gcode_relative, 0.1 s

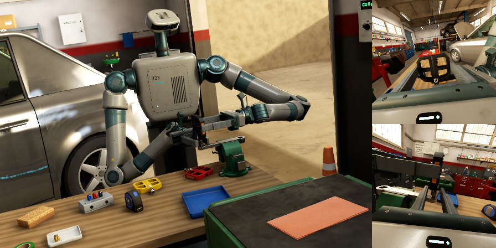R 506 47 962, 97 26 0, 26 -97 1, 39. L 499 49 1028, 14 -99 0, -99 -14 0, 99. Base. Camera 2030 -234 1398, -96 15 -22, 18 97 -13

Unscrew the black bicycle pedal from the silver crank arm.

T1 G91 G1 X-0.5 Y-0.1 Z-0.4 A0.1 B0.0 C-1.9 S39.2
T2 G91 G1 X0.0 Y0.0 Z0.0 A0.0 B0.0 C0.0 S89.5
